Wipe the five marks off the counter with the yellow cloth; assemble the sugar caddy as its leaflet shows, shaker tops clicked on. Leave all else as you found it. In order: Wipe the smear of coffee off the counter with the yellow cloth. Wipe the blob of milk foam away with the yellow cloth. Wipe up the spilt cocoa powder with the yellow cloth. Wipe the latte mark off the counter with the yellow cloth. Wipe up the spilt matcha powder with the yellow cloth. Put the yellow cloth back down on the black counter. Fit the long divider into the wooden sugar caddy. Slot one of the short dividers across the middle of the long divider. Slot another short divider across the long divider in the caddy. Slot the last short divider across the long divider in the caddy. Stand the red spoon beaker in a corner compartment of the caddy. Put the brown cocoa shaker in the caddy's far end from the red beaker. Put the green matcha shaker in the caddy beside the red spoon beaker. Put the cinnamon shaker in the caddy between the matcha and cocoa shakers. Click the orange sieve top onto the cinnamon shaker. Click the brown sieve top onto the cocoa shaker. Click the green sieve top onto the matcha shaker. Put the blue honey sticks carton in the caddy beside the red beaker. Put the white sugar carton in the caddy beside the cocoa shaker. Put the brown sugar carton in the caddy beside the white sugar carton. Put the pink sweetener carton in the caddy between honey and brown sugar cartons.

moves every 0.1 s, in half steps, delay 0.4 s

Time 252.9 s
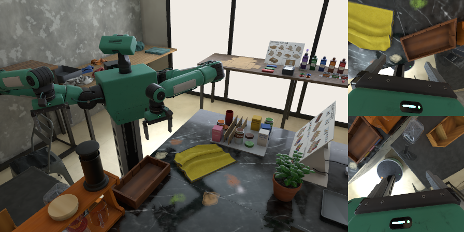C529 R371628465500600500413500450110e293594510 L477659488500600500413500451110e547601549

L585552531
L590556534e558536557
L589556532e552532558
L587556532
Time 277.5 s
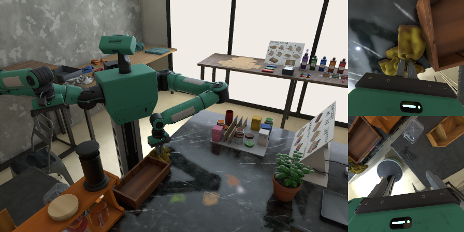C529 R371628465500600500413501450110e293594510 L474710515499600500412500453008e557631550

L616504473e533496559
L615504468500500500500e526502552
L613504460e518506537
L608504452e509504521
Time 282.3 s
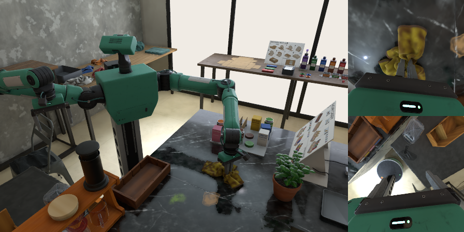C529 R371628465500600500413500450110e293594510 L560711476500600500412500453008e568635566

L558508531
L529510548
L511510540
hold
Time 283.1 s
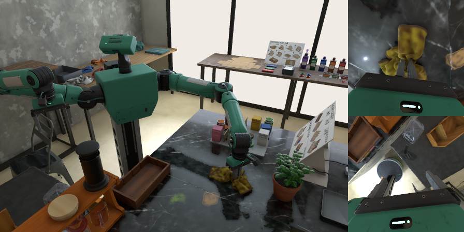C529 R371628465500600500413500450110e293594510 L569711468500600499412500453008e564636560

L429502444490500498500
L414502430483500496500
L406504421481500495500
L407504424481500495500
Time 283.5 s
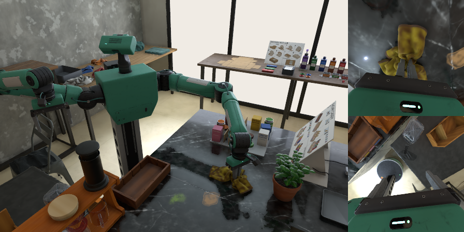C529 R371628465500600500413500450110e293594510 L568711468500600500412500452008e564636559

L412508429484500496500
L417510436490500500500
L420512439
L427512443
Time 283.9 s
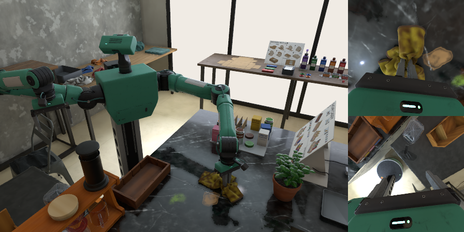C529 R371628465500600500413500450110e293594510 L553710454503600491412499452008e558637550

L464512446
L507512454
L547510485
L567510522498500500500
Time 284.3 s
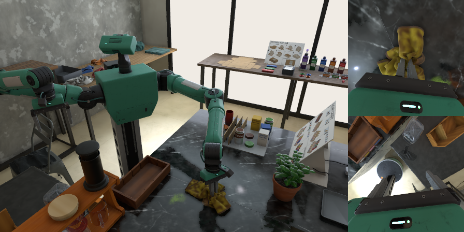C529 R371628465500600500413500450110e293594510 L536711440505599484412497452008e547638540

L556512559e566490551
L522512579
L475510576
L439512555
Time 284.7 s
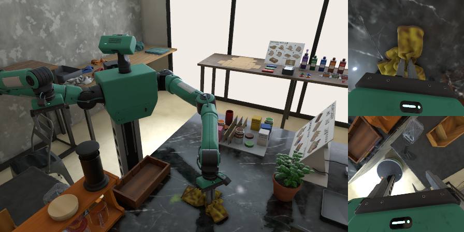C529 R370628465500600500413501450110e293594510 L535711432505599484412496453008e538641532

L421512512
L425512471
L456512438
L494510424
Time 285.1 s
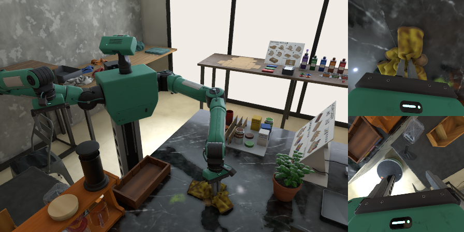C529 R371628465500600500413500450110e293594510 L540711444505598482412496453008e551637544

L539510440
L570512468
L578510511
L567510547
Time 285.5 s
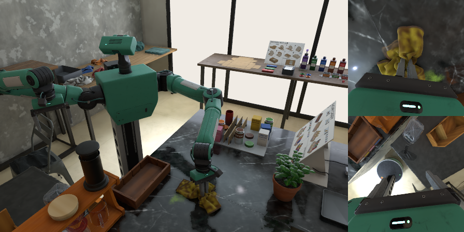C529 R371628465500600500413500450110e293595510 L527711440505598483412497453008e545637538

L533510574
L493512581
L450512562
L425512529
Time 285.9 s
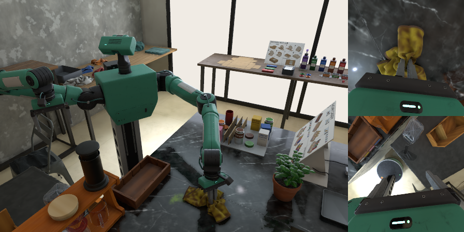C529 R371628465500600500413501450110e293594510 L537711432505598483412496453008e539640534

L424512483
L441512446
L481510427
L523510430
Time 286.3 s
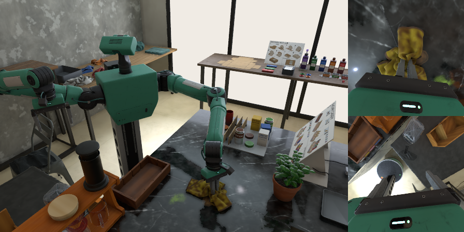C529 R371628465500600500413500450110e293595510 L538711446506598482412496453008e552637545

L561512459
L580510495
L573510538e542494529
L547512569e569486554
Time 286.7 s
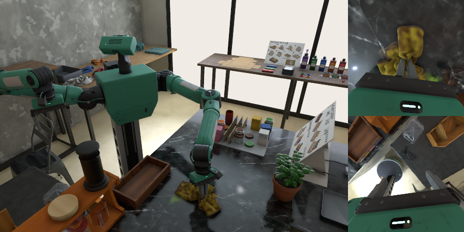C529 R371628465500600500413500450110e293595510 L527711437505598484412497453008e542638536

L503510581
L462512573
L431512539
L420512499
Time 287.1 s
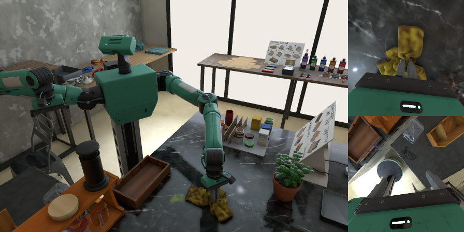C529 R371628465500600500413500450110e293594510 L540711434505598483412496453008e542640535

L438512458
L469510435
L508510442
L533512465
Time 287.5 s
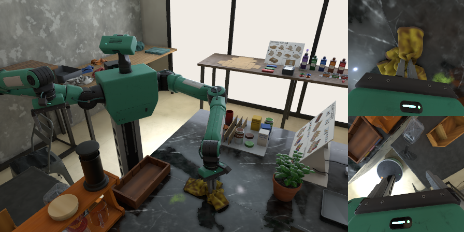C529 R371628465500600500413500450110e293594510 L535711446506598482412496453008e552636545

L534510488
hold
hold
hold
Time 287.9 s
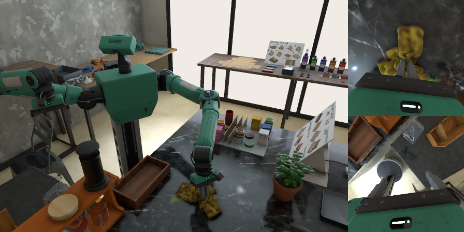C529 R371628464500600500413501450110e293594510 L528711436505599484412497453008e541638535

L475506508502500500500
L445502515506500501500
L410502523516500504500
L390504529523502508500
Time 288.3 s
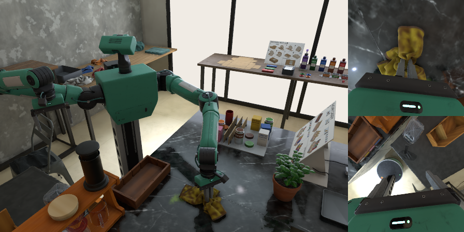C529 R371628465500600500413500450110e293594510 L532711434505598483412496453008e540639534

L382506529523502508500
L390508529519500507500
L398510529
L406512524
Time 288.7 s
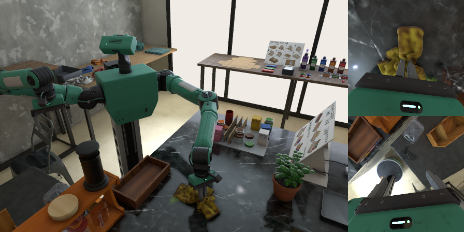C529 R371628465500600500413500450110e293594510 L523710436504599487412498452008e538638533

L425510502
L452510478
L498510458
L543510459
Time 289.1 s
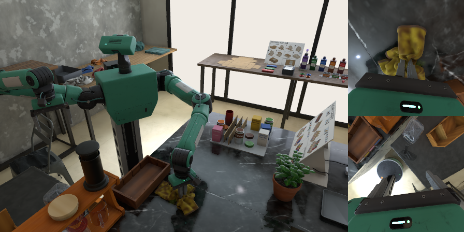C529 R371628465500600500413501450110e293594510 L501711441501600499412500452008e531638528

L573510489
L578510527
L554510565
L515510582e576482543
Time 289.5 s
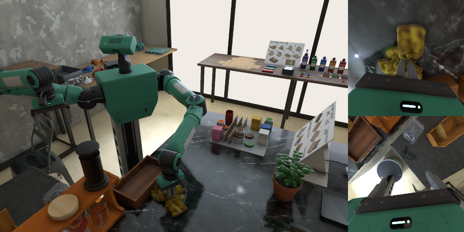C529 R371628465500600500413500450110e293594510 L491711437500600500412500453008e522639524

L467510574
L434510550
L420510505
L429510464
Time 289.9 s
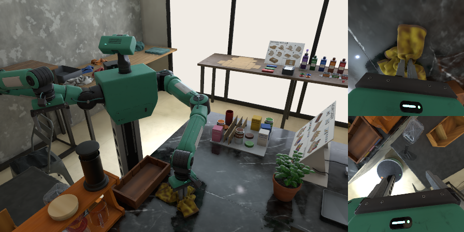C529 R371628465500600500413500450110e293594510 L504711440500600499412499452008e531639528

L463510433
L504510425
L548510446
L574508477
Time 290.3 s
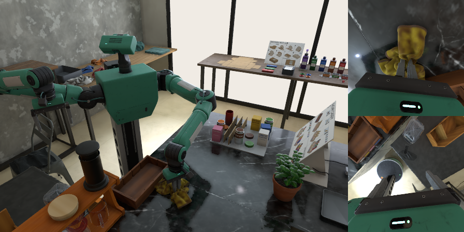C529 R371628465500600500413500450110e293594510 L494711449500600499412500452008e535636530

L580508519
L562510556
L520510579
L478510581
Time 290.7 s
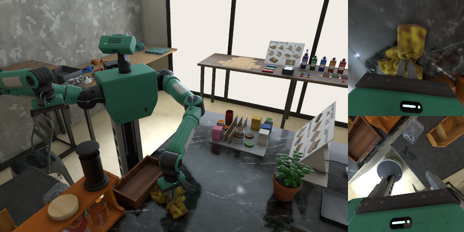C529 R371628465500600500413501450110e293594510 L493711435500600500412500453008e521640523

L440510553
L422510516
L429510472
L453510441
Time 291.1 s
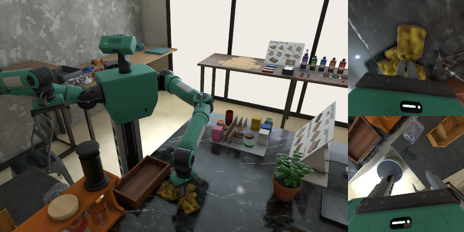C529 R371628465500600500413500450110e293594510 L504711443500600499412499452008e534638530

L497510427
L537508435
L569508470
L580510509
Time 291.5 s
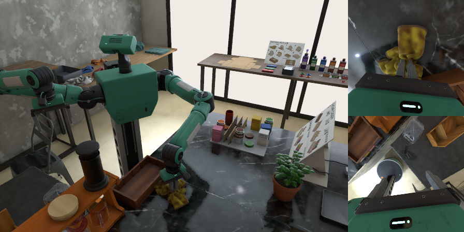C529 R371628465500600500413500450110e293594510 L492711447500600499412500452008e532637529

L566510549
L535510576
L486510581e561482536
L447510565e523488514
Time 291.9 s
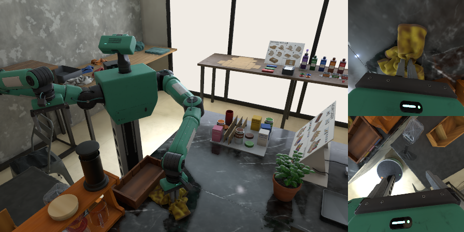C529 R371628464500600500413501450110e293594510 L496711434500600500412500452008e521640523

L424510523
L426510482
L457510459
L491510453
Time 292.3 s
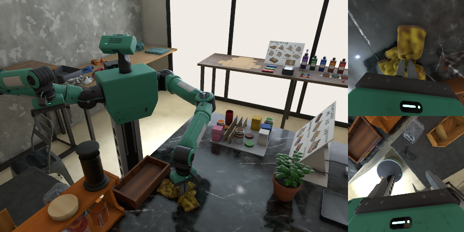C529 R371628465500600500413500450110e293594510 L503711446500600498412499452008e537637532

L508510469
hold
hold
hold
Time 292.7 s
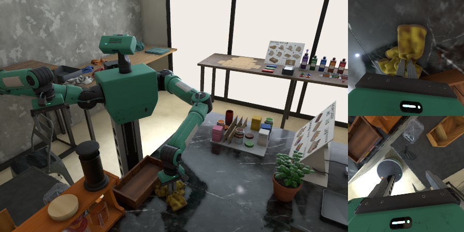C529 R371628465500600500413501450110e293594510 L491711445500600500412500453008e529637527

hold
L515502524
L529494548
L547496575
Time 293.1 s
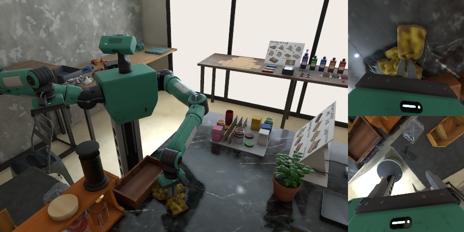C529 R371628465500600500413500450110e293594510 L491711440500600499412500453008e526638525

L557496594
L561498603
L561498603
L560500601
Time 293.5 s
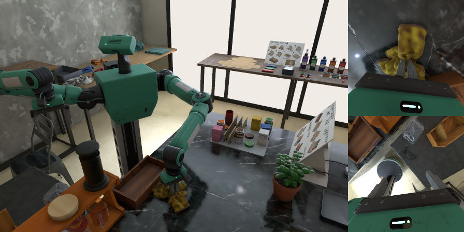C529 R371629464500600501413501450110e293594510 L495710446500600499412500452008e531637528

L560500601e571486579
L560500601e564482582
L562498602e561486587
L563500604
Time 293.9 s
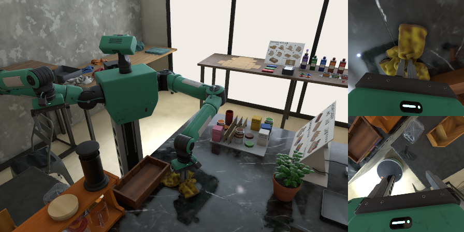C529 R371628465500600500413500450110e293594510 L507710466500600499412499453008e550634543

L562498602
L562500602
L557500596
L548500582
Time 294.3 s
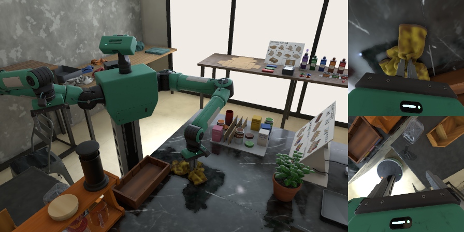C529 R371628465500600500413501450110e293595510 L519710486500600499412499453008e565631560

L536500562
L520500536
hold
L501500504
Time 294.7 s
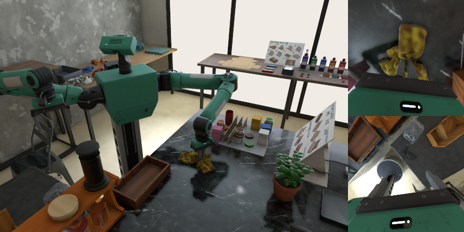C529 R371628465500600500413501450110e293595510 L531710505499600499412499452008e575630581

hold
hold
L501498504500500500540
L501500504500500500540
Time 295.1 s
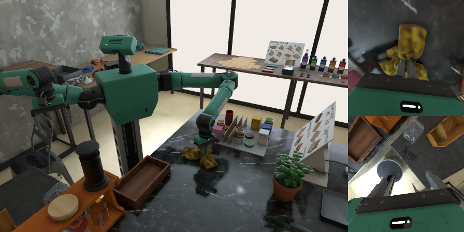C529 R371628465500600500413500450110e293595510 L534710511499600499412499453008e578631590

L500500502500500500534
hold
L500492502
L500468502e500480502
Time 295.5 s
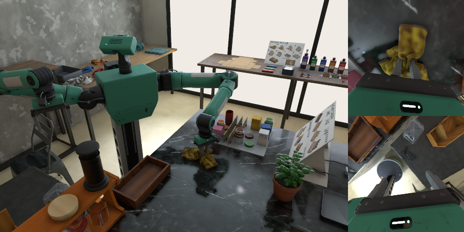C529 R371628465500600500413500450110e293595510 L535710511499600500412499453032e578631590

L500440502500500500490e498468501
L501412504500500500490
L504404509500496500469
L515430522500482500500
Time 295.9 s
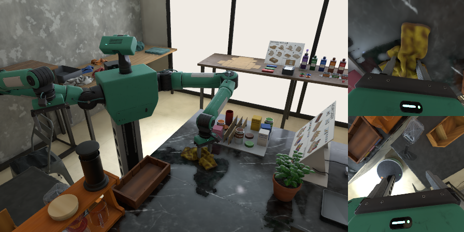C529 R371628465500600500413500450110e293595510 L535709511499600500412499453055e578631590

L524468535500468500500
L533490543500460500500
L534492545500458500500
L532492545502458500500
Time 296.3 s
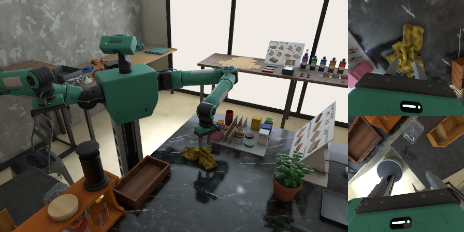C529 R371628465500600500413500450110e293594510 L535692512500600499413499450031e578624593

L530492544502460500500e504496550
L531492543500460500500
L531490543500460500500
L533490543500460500500
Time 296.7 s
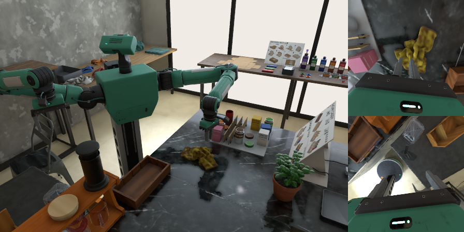C529 R371628465500600500413500450110e293594510 L542689520500600499430499428018e579623603

L532490545500460498500
L532492545500460498500
L531492543500460500500
L531494543500460500500
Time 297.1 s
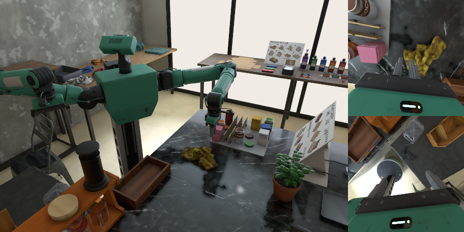C529 R371628465500600500413500450110e293594510 L548688529499600500454499411018e580623614

L531494543500460500500
L531496543500460500500
L532496545500460500500
L532498545502460500500
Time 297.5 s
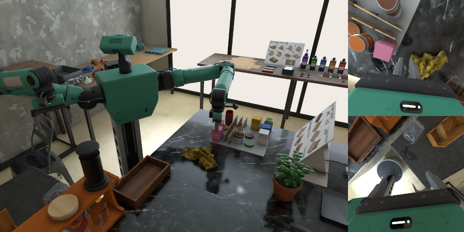C529 R371628465500600500413500450110e293594510 L555686537500600500481500402018e580626626

L531496543500458500500
L531496543500458500500
L531498543500460500500
L531498543500460500500
